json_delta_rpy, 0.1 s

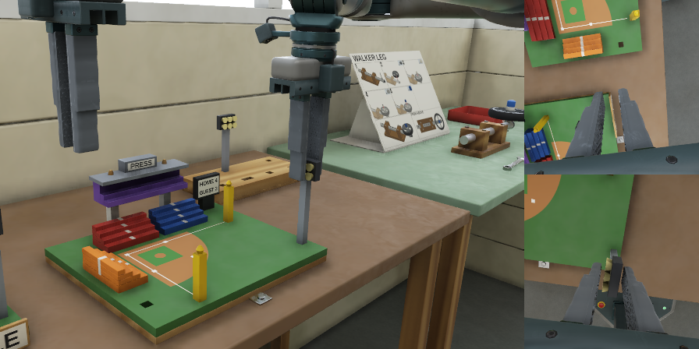R 400 167 145, 0 0 -100, -9 -100 0, 28. L 471 499 233, 0 0 -100, -100 9 0, 20. Base. Camera -19 803 367, 59 -75 -29, -78 -63 4

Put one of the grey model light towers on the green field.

{"right": {"grip": 0.26}}
